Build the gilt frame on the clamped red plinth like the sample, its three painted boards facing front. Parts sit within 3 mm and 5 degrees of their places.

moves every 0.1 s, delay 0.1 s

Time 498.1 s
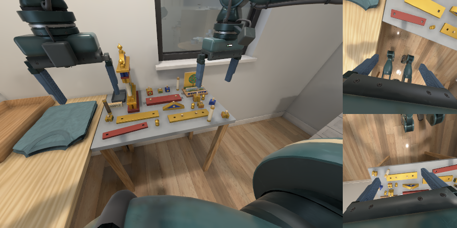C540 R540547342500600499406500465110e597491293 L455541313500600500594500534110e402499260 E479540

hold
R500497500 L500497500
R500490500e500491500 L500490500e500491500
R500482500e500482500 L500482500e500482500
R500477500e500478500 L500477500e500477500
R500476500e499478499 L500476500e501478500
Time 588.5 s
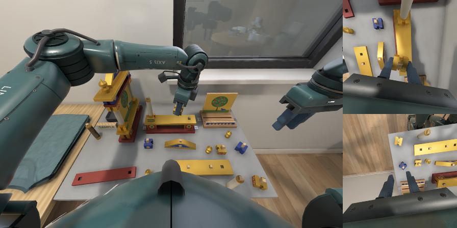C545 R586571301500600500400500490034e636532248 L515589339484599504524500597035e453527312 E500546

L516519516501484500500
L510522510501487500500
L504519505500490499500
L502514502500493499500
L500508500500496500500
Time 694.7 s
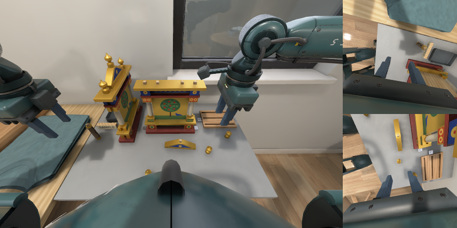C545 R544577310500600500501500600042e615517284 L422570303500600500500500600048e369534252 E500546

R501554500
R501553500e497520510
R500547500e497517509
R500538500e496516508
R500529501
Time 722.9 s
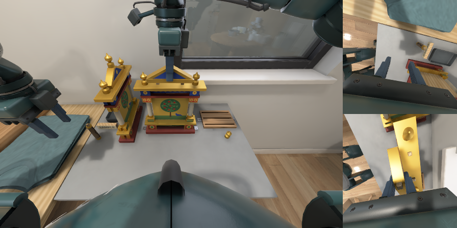C545 R502548336499600501501499600023e569505303 L422571303500600500500500600048e369534252 E500546

R501507521
R501508513500500500500
R500508506
R500505502
hold
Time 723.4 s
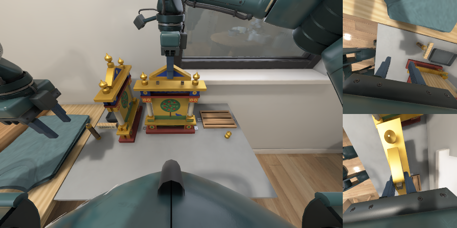C545 R503552343500600500501500600023e567508305 L422571303500600500500500600048e369534252 E500546

R500500500
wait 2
R500502500
R500504500
R500505500
R500505500
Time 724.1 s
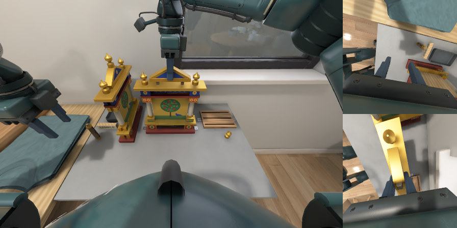C545 R503553343500600500501500600023e567508305 L422571303500600500500500600048e369534252 E500546

R500506500
R500506500
R500505500
R500504500
R500503500
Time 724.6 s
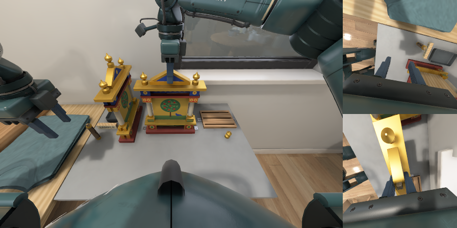C545 R502556343499600500501500600023e567509305 L422571303500600500500500600048e369534252 E500546

hold
hold
R500500500500500500513
hold
hold
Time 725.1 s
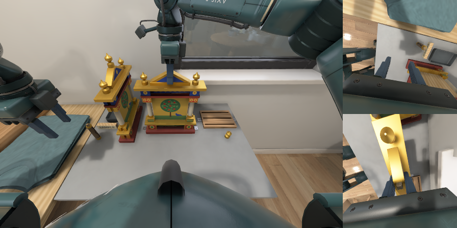C545 R503556343500600500501500600030e567509305 L422571303500600500500500600048e369534252 E500546

R500499500500500501500
hold
hold
hold
hold
R500489500
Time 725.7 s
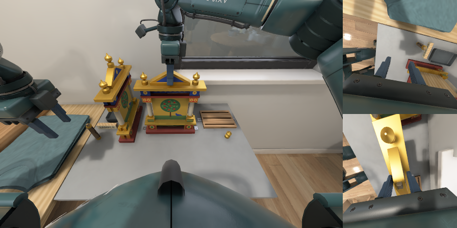C545 R503556343499600500501500600036e568509305 L422571303500600500500500600048e369534252 E500546

R500478500
R501469499
R504468499500500500505
R517474497
R531484494
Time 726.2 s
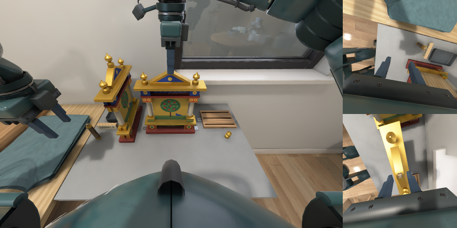C545 R504543343499600500501500600041e568504303 L422571303500600500500500600048e370534252 E500546

R545492492e541495489
R552498491
R555502490
R555504490
R555504489
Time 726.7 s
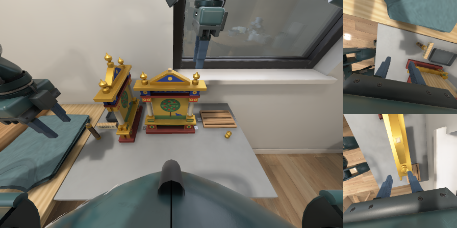C545 R530540338499600500501500600041e593505295 L422570303500600500500500600048e369534252 E500546

R554505489
R554508490e540511476
R553513491e537513475
R549521491e535518476
R544531492e531522478
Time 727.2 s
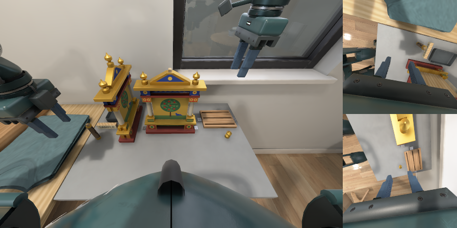C545 R559545332499600500501500600041e615512282 L422570303500600500500500600048e369534252 E500546

R534540494e525523481
R525548496500500499500
R514552498
R506554499
R502556500
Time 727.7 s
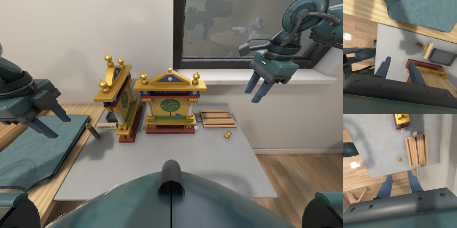C545 R573570329500600500501500600041e625525274 L422570303500600500500500600048e369534252 E500546

R501555500e503515500
R500556500
R500553500
R500547500
R500539500
